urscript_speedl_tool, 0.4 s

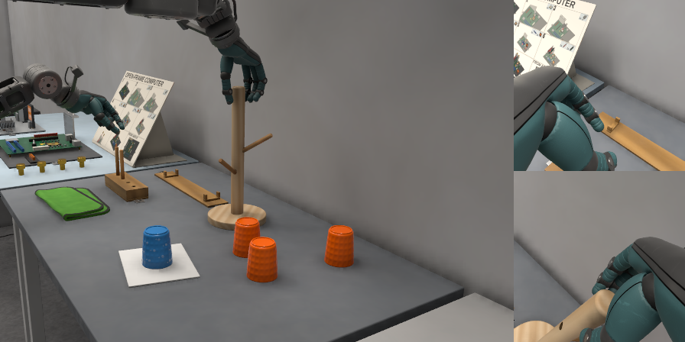R -37 167 1205, 0 100 1, 66 -1 75, 39, tips 15 20 124, 21 74 125, 4 74 125, -12 74 121. L -360 280 1391, 66 75 1, -5 6 -100, 15, tips 15 -26 124, 15 -68 125, 6 -43 74, -10 -40 66. Base. Camera 1262, 1 27 96, 100 -2 0

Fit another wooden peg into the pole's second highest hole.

speedl(in_tool([0.000, 0.001, 0.002, -0.01, 0.00, 0.69]), a=5) # right
rq_move(150) # right
set_thumb([0.000, 0.000, 0.000]) # right
set_index([0.000, 0.000, 0.000]) # right
set_middle([0.000, 0.000, 0.000]) # right
set_ring([0.000, 0.000, 0.000]) # right
speedl(in_tool([-0.110, -0.066, 0.019, 0.06, -0.22, -0.28]), a=5) # left
rq_move(214) # left
set_thumb([0.000, -0.004, 0.003]) # left
set_index([0.000, 0.003, 0.000]) # left
set_middle([0.000, 0.000, 0.000]) # left
set_ring([-0.003, 0.000, 0.000]) # left
set_base([0.000, 0.000, 0.000])
